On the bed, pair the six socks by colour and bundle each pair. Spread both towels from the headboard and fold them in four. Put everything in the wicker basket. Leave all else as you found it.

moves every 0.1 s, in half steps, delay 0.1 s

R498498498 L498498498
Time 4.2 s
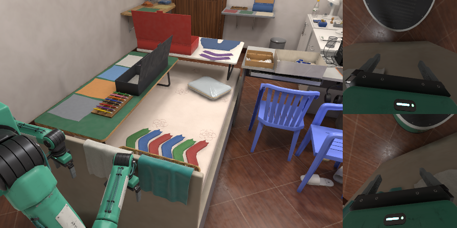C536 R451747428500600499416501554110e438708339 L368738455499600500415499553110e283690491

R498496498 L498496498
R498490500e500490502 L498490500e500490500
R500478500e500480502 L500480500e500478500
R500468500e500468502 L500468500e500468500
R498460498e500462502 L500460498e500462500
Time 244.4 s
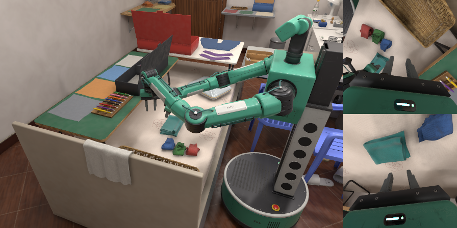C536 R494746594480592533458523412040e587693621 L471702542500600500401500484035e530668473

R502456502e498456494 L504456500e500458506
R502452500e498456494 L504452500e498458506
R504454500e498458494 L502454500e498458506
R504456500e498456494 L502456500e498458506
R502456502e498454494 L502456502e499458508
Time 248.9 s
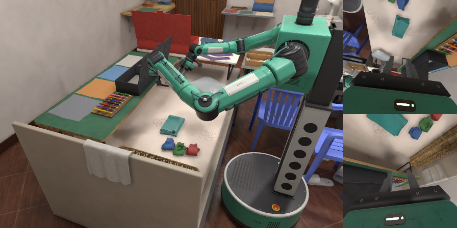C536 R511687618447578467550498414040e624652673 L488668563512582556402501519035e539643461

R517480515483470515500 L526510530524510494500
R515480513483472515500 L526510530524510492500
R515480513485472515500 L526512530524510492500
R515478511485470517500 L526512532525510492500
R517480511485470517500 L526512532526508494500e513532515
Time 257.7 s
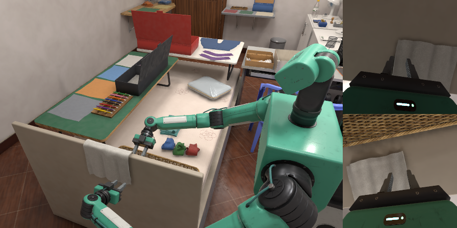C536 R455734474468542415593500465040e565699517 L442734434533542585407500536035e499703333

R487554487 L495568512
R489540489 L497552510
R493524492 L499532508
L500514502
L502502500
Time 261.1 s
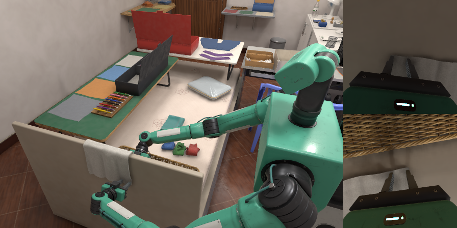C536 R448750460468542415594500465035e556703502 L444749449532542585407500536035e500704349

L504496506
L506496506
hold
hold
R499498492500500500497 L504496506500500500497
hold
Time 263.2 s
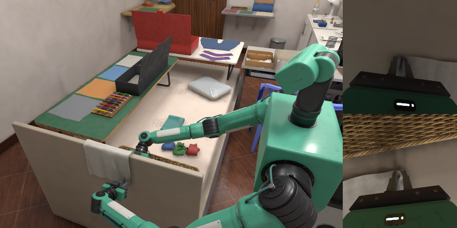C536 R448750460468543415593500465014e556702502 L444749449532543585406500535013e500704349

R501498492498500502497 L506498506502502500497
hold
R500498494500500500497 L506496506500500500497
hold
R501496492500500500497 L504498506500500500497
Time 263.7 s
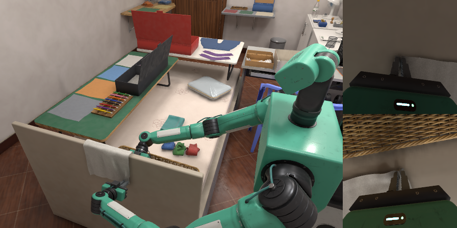C536 R448750460468542415593500464008e556703502 L444749449532543585406500535007e500704350

hold
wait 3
R501498492500498500507 L504496506500500500507
hold
hold
hold
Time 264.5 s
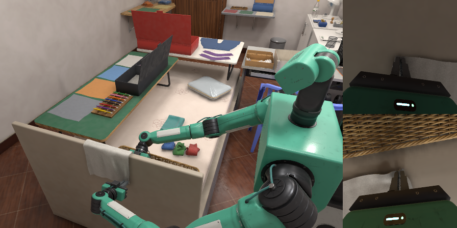C536 R448750460468542415593500465005e556703502 L444749449532543584407500535005e500704350

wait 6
R502498494
hold
R501498492
hold
hold
hold
R501498492500500500504 L504498506502500500504
hold
hold
hold
hold
R509496507504500500500 L501494490496500502500
R516492523508498497500 L494490470490500505500
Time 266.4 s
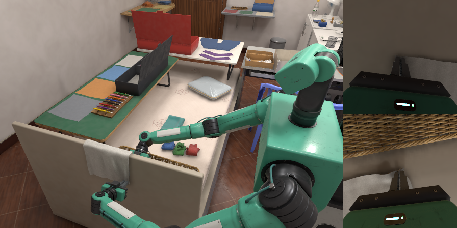C536 R448750460468543416593500464005e556703502 L444749449532542585407500535005e500704350

R525486544514498495500 L486482447484500507500
R532480560520500493500 L483476431480500507500
R537476566523500490500 L483470425477500510500
R537470564525500490500 L485468429475500510500
R537464564527500490500e522460561 L487462431473500510500
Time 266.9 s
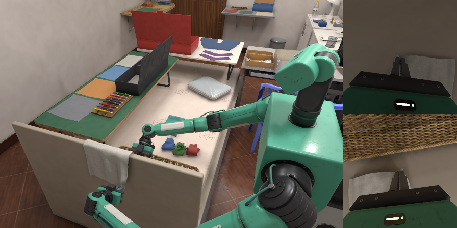C536 R454747472470555422593500464005e562700513 L441745435529556578406500535004e498702337

R539458561527500488500e520454561 L489456431471500510500
R540448557527498488500 L493450434471502512500e476454450
R540444551529498488500 L496446440471502512500e475450456
R537440543529500488500 L498442448471500510500
R535438536529500488500 L501440454471500510500
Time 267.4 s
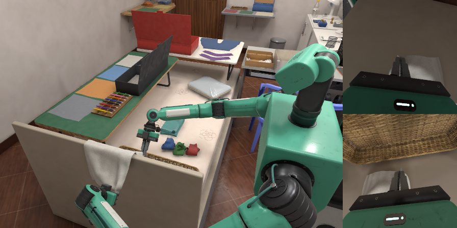C536 R463735487477576439594500465005e569689529 L438734418522576560406499535004e493692321

R532432530529500488500 L503434460471502512500
R530426526531500488500 L505430462469502512500
R530422520531498488500 L510424467469500512500
R529420514529498488500 L512422471469500510500
R529422506527500488500 L518424477471500510500
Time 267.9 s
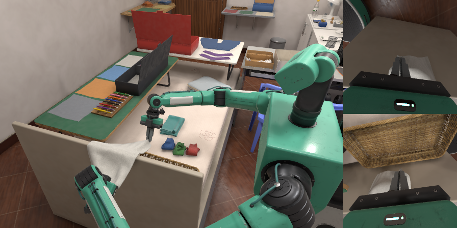C536 R471718495485591462594501465004e570675538 L438717408513592537406499535004e488679315

R528422500525500490500 L523424482475500510500
R528424494521500490500e480450503 L529424484478500508500
R527426492518500493500e482452503 L533428486482500505500
R524440492514500495500 L529442488488500503500
R520458493508500495500 L524458492492502503500
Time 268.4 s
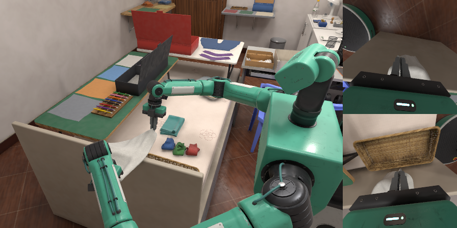C536 R478698495493598483593500464004e566662540 L444698403506598517406500535004e484668315

R512478495 L514476495
L508492497498500500500
hold
hold
hold
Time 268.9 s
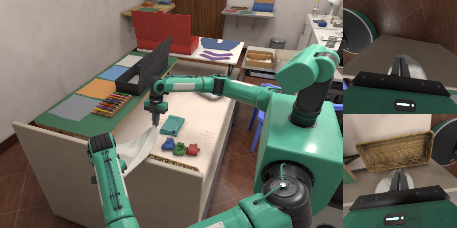C536 R480693494495599486593500464004e566659540 L447692402505599513406500535004e483665315

hold
R502496500 L502496500
R502490500e496492496 L502490500e498488504
R502482500e496482496 L502482500e498478504
R502472498e496474496 L502472500e498470504
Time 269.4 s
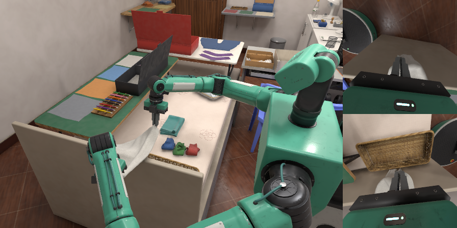C536 R480692494495599486593500464004e566659540 L447692402505599513406500535004e483665315

R502464498e496468496 L502464500e498466504
R502454500e496458496 L502454500e498458504
R502446500e496452498 L502448498e498452504
R502440500e494450498 L502440498e496450506
R502450500e494456496 L502450498e496456506
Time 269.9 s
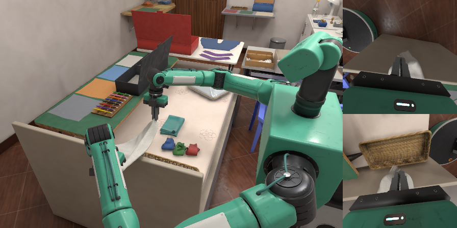C536 R480682494495599486593500464004e565649540 L447682402505599513406500535004e483654315

R502458500e496460496 L502456500e498460506
R502456500e496460496 L502456500e498458506
R502454500e496458496 L502454500e498458506
R502454498e496458496 L502456500e498458506
R504454498e496456496 L502454500e498456506
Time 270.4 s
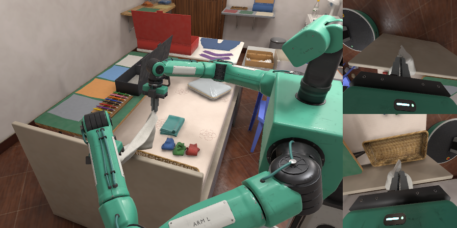C536 R480670494495599486593500464004e565637540 L447669402505599513406500535004e483643315

R502452500e496454498 L502452500e498454504
R502458500e496458498 L504458500e498460504
R502460500e496464496 L504460498e498464504
R502460500e496464496 L502460498e498462506
R502460500e496462496 L502458498e498460506
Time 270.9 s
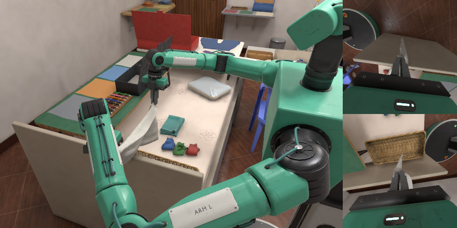C536 R480659494495599486593500464004e565626540 L447659402505599513406500535004e483632315

R504460500e496460496 L502460500e498460506
R504456500e496460496 L502456500e498458506
R502454500e496458496 L502454500e498456506
R502454498e496456496 L502454500e498456506
R502452498e496454496 L502454500e498456506
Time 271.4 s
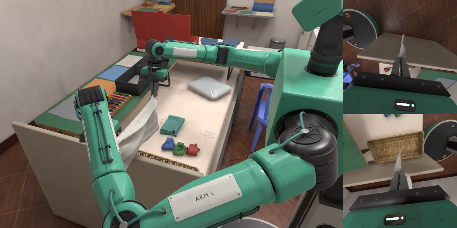C536 R480649494495599486593500464004e565616540 L447649402505599513406500535004e483621315

R502452498e496454496 L502452498e498456504
R502452500e496456496 L504452498e498456504
R504454500e496458496 L504454500e498456504
R502454500e496456496 L502454500e498456506
R502456500e496456496 L502456500e498456506
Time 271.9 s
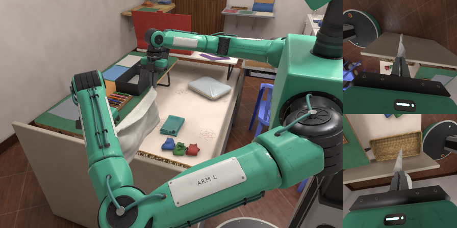C536 R480637494495599486593500464004e565604540 L447636402505599513406500535004e483610315

R502460500e496458496 L502462498e500458504
R504468500e498464496 L502468498e500464504
R504478498e496476496 L502478498e498474504
L504488500e498490506
R502496500
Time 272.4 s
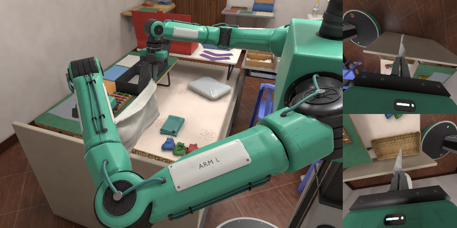C536 R480628494495599486593500464004e566594540 L447628402505599513406500535004e483600315

hold
R502496500
hold
hold
hold
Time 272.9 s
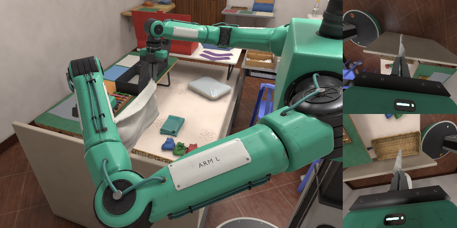C536 R480628494495599486593500464004e566594540 L447627402505599513406500535004e483600315

hold
hold
hold
hold
hold
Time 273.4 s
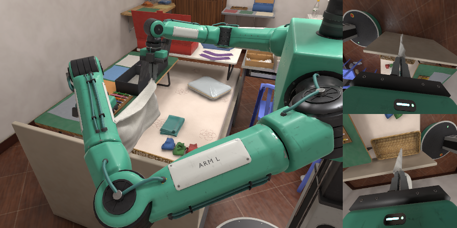C536 R480628494495599486593500464004e566594540 L447627402505599513406500535004e483600315

hold
hold
hold
hold
hold
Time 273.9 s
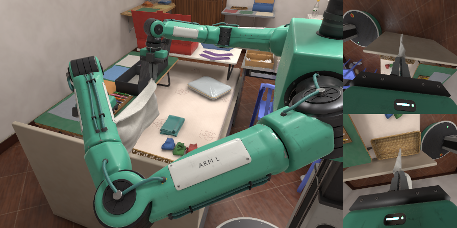C536 R480628494495599486593500464004e566594540 L447627402505599513406500535004e483600315

hold
hold
hold
hold
hold
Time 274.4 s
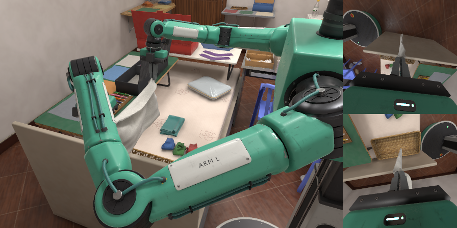C536 R480628494495599486593500464004e566594540 L447627402505599513406500535004e483600315

hold
hold
hold
B500496500
B500489500
B500481499
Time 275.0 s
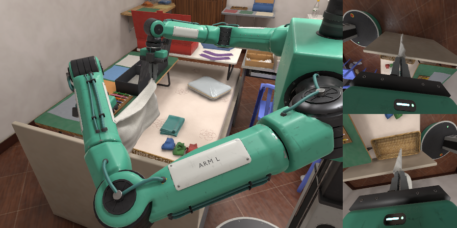C536 R480628494495599486593500464004e566594541 L447627402505599513406500535004e483600315

B501474499
B501466498
B501459498
B501453498
B501448498
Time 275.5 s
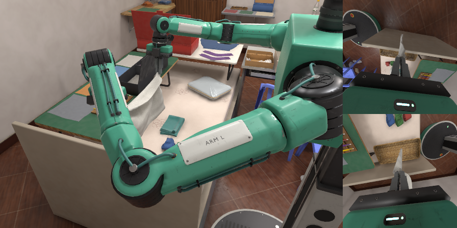C536 R486628512495599486593500464004e572594555 L453627420505599513407500536004e488600330

B501442497
B501437497
B501433497
B501429496
B502427496
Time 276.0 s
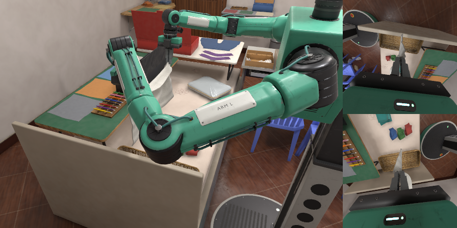C536 R497628539495599486593500463004e583594584 L463627447505599513407500537004e498600360

B502425496
B501425496
B501425496
B502425497
B502426497
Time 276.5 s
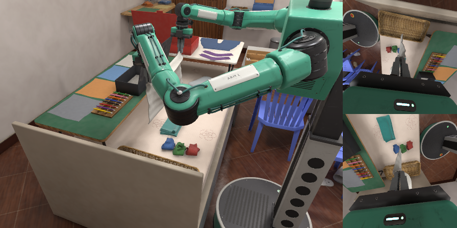C536 R514628581494599486592500462004e599594621 L478627490505599513408500538004e510600398

B501429497
B501432496
B501436497
R502496496502500500500 B501439497
B501445497
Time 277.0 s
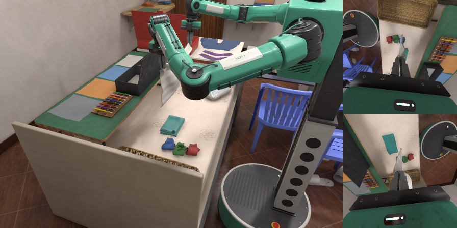C536 R528628616494599486592500461004e614594655 L492627525505599513408500539004e523600433

B501451497
B501458498
B501464499
B501471499
B500478499
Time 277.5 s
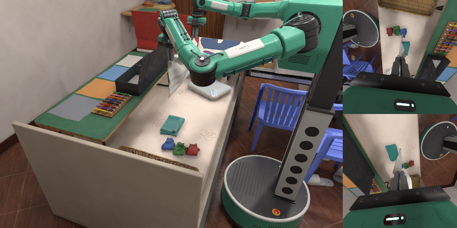C536 R537628637494599487592500460004e624594678 L500627547505599513408500540004e531600457

B500486499
R502498494
hold
hold
hold
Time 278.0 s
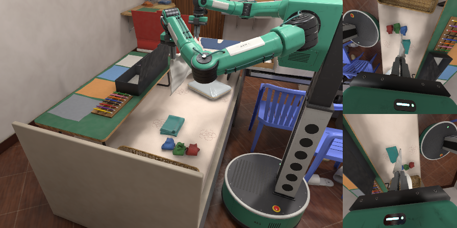C536 R540628643494599487592500460004e627594684 L502627552505599513408500540004e534600463

hold
hold
hold
hold
hold
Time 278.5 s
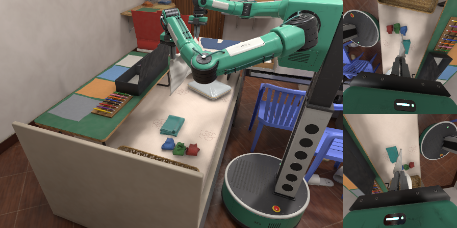C536 R540628643494599487592500460004e627594684 L502627552505599513408500540004e534600463

hold
hold
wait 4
R507508512 L507508510
R510522527500500502500 L512522523500500502500
R515538545502498504500 L519538541500498504500
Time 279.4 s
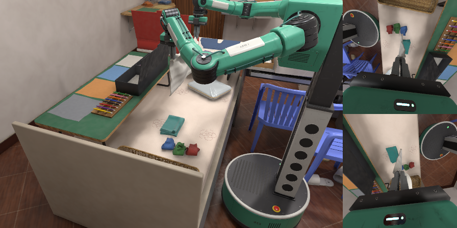C536 R540628643494599487592500460004e628594684 L502628553505599513408500540004e534600463

R518546557502498504500 L524546552502498506500
R519550565502498506500 L526552556502498504500
R519552565 L524552554502498504500
R521550563502498504500 L524552554502498506500
R518552561502498506500 L524552554502498506500
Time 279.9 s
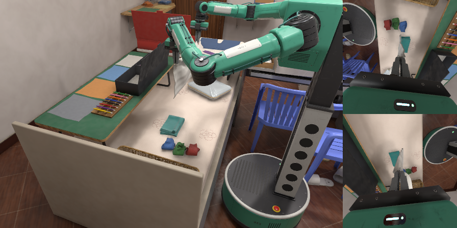C536 R543640658491599488592504462004e638598689 L507640566502599514408497538004e534607472

R518550561502498506500 L524550554502498506500
R518550561502498506500 L524552554502498504500
R519550563504498504500 L524552554504498504500
R518548561504498504500e527506506 L524550552502498504500
R515540547502498504500 L519542543502498506500
